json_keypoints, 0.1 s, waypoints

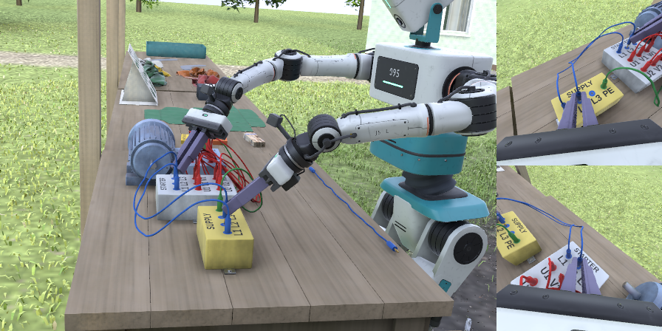R 751 1 934, 59 38 -71, 54 -84 0, 11. L 701 292 933, 59 -37 -71, -53 -85 0, 11. Base. Camera 1062 1375 1369, -33 -90 -29, -94 32 7
{"right": {"points": [679.9, -44.7, 1019.4, 742.4, 13.6, 933.8, 759.0, -12.6, 933.7]}, "left": {"points": [629.9, 336.4, 1018.4, 692.5, 278.4, 932.6, 709.3, 304.9, 932.7]}, "base": [0.0, 0.0, 0.000]}

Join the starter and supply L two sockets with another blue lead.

{"right": {"points": [680.6, -44.4, 1008.7, 745.3, 9.0, 922.3, 756.4, -8.2, 922.3]}, "left": {"points": [630.5, 337.1, 1008.5, 695.3, 284.4, 921.7, 706.2, 301.6, 921.8]}, "base": [0.1, 0.0, 0.000]}
